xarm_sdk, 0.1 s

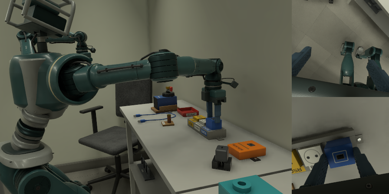R 494 -484 75, 0 -1 -100, -47 -88 1, 49. L 347 273 243, 0 0 -100, 0 -100 0, 110. Base. Camera -327 -1000 364, 65 73 -20, 74 -67 -6
right.set_servo_cartesian([494.4, -483.9, 74.6, 179.4, -0.2, -28.2])
right.set_gripper_position(376)
left.set_servo_cartesian([346.7, 272.9, 243.5, 180.0, 0.0, 0.0])
left.set_gripper_position(850)
base.move(0.0, 0.0, 0.0)

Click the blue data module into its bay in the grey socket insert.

right.set_servo_cartesian([494.4, -483.7, 57.9, 179.4, -0.3, -28.2])
right.set_gripper_position(291)
left.set_servo_cartesian([346.6, 273.0, 243.5, 180.0, 0.0, 0.0])
